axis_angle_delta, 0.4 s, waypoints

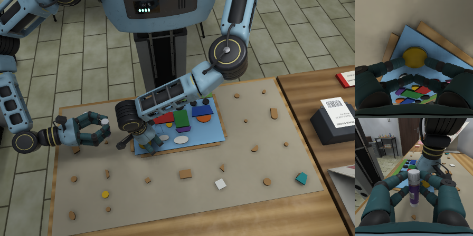R 309 -233 113, -16 97 -17, 99 17 1, 16, tips 18 -16 131, 19 17 130, -19 17 131, -19 -16 130. L 333 -102 7, -10 16 -98, -87 -50 0, 31, tips 19 25 109, 19 -22 109, -19 -6 108, -19 6 108. Base. Camera 723 -53 805, -50 7 -86, 17 99 -2

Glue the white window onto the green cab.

right position: 0.0 0.0 0.0; gripper: 0.1; thumb: 0.0 2.2 -1.0; index: 0.1 -3.5 -2.2; middle: 0.1 -3.7 -2.3; ring: 0.1 3.6 -2.3
left position: 0.0 0.0 -0.1; rotation: -0.67 -0.72 -0.19 0.1; gripper: 3.1; thumb: 0.0 0.1 0.0; index: 0.0 -0.1 0.0; middle: 0.0 -0.1 0.0; ring: 0.0 0.1 0.0
base: 0.0 0.0 0.0
